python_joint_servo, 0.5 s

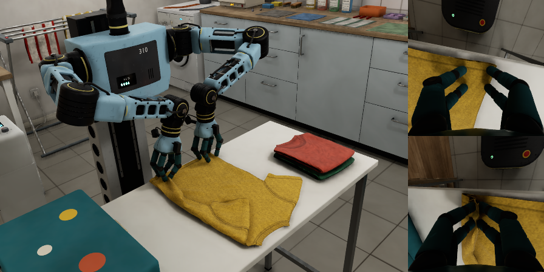R joints 91 18 -111 114 84 -88 7, 337 -76 29, 0 -31 -95, 0 95 -31, 0, tips 18 -6 132, 19 9 132, -19 8 132, -19 -8 132. L joints 91 41 -112 127 77 -72 9, 337 110 21, 0 0 -100, -20 98 0, 32, tips 19 25 131, 19 -23 131, -19 -23 131, -19 24 131. Torso joints 660. Base. Camera 1207 -603 688, -69 55 -47, 65 76 -6
right.servo_j([1.594, 0.314, -1.941, 1.981, 1.474, -1.538, 0.114])
right.gripper.move(0.000)
right.move_thumb(0.018, -0.006, 0.132)
right.move_index(0.019, 0.009, 0.132)
right.move_middle(-0.019, 0.008, 0.132)
right.move_ring(-0.019, -0.008, 0.132)
left.servo_j([1.586, 0.717, -1.961, 2.212, 1.344, -1.259, 0.155])
left.gripper.move(0.032)
left.move_thumb(0.019, 0.025, 0.131)
left.move_index(0.019, -0.023, 0.131)
left.move_middle(-0.019, -0.023, 0.131)
left.move_ring(-0.019, 0.024, 0.131)
torso.move(0.660)
base.move(0.000, 0.000, 0.000)

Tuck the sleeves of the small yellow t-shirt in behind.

right.servo_j([1.602, 0.317, -1.933, 1.988, 1.484, -1.546, 0.113])
right.move_thumb(0.018, 0.027, 0.106)
right.move_index(0.019, -0.037, 0.091)
right.move_middle(-0.019, -0.039, 0.090)
right.move_ring(-0.019, 0.038, 0.089)
left.servo_j([1.666, 0.719, -1.876, 2.160, 1.487, -1.329, 0.265])
left.gripper.move(0.034)
left.move_index(0.019, -0.024, 0.131)
left.move_middle(-0.019, -0.026, 0.131)
torso.move(0.656)
